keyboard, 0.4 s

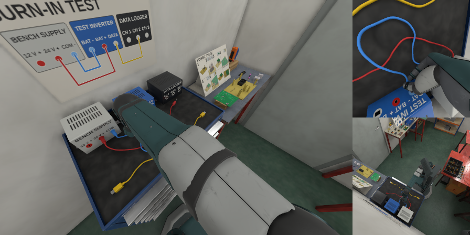R -173 437 334, 1 59 81, -51 70 -50, 0, tips 16 36 124, 16 57 126, 7 44 74. Base. Head 55 50. Camera 1440, 0 77 64, 100 0 0

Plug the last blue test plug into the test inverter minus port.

> a11 w11 thumb 1 11 -5 index 2 -12 -5 middle 0 0 -3
